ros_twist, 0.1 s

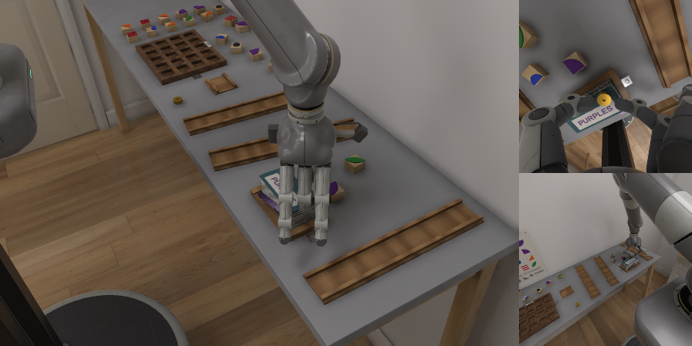R 586 -219 70, 0 0 -100, -47 -88 0, 29, tips 0 -27 158, 30 125 157, 0 25 160, -30 125 157. Camera 297 -844 723, 23 72 -66, 93 -36 -7

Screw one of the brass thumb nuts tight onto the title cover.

twist: {linear: {x: 0.007, y: 0.002, z: -0.002}, angular: {x: 0.00, y: 0.00, z: 2.22}}
gripper: {position: 0.029}
thumb: {thumb_x: 0.000, thumb_y: 0.000, thumb_z: 0.000}
index: {index_x: 0.000, index_y: 0.000, index_z: 0.000}
middle: {middle_x: 0.000, middle_y: 0.000, middle_z: 0.000}
ring: {ring_x: 0.000, ring_y: 0.000, ring_z: 0.000}
